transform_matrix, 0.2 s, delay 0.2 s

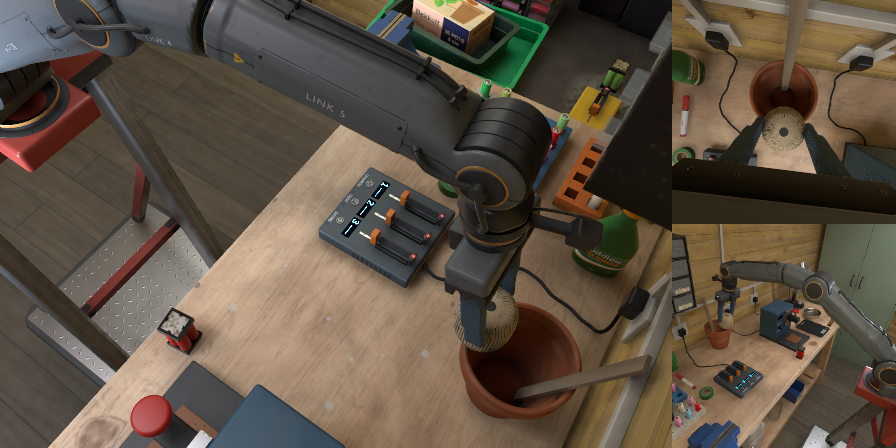R 856 81 218, 20 0 -98, 0 -100 0, 70. Camera 869 -255 877, -31 43 -85, 82 57 -2
matrix: 0.979 -0.003 0.204 0.856 -0.003 -1.000 -0.002 0.081 0.204 0.001 -0.979 0.218; gripper: 0.070

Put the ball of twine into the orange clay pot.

matrix: 0.976 -0.003 0.216 0.894 -0.003 -1.000 -0.001 0.085 0.216 0.000 -0.976 0.216; gripper: 0.060
